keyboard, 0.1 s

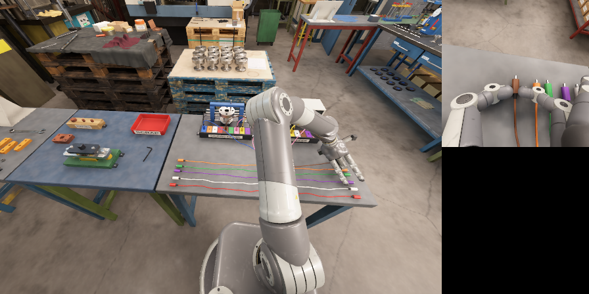R 620 667 442, 64 76 -14, -4 -15 -99, 8, tips 0 -17 158, 30 125 157, 0 15 160, -30 124 158. Base. Camera 676, 0 77 63, 100 0 0

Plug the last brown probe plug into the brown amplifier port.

> x8 thumb 0 9 -6 index 0 -3 2 middle 0 -13 -11 ring 0 -3 3
